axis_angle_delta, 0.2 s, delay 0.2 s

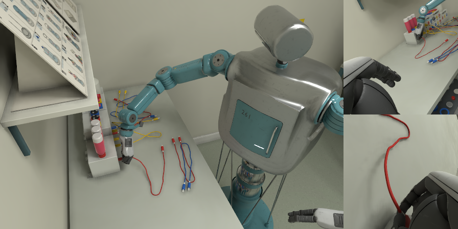R 506 -421 45, 27 -32 -91, 39 90 -21, 0, tips 18 40 105, 19 54 108, 7 45 63. L 292 327 250, -18 -34 -92, -64 75 -15, 96, tips 15 12 123, 21 -106 124, 4 -106 125. Base. Camera 854 321 978, -51 -57 -64, -74 67 0

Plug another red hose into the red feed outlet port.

right position: -0.1 0.1 0.1; rotation: -0.24 -0.42 0.88 0.1; gripper: 1.0; thumb: 0.0 -1.2 0.2; index: -0.1 1.1 0.0; middle: 0.0 -0.1 0.8
left position: -0.1 0.0 0.0
base: 0.0 0.0 0.0
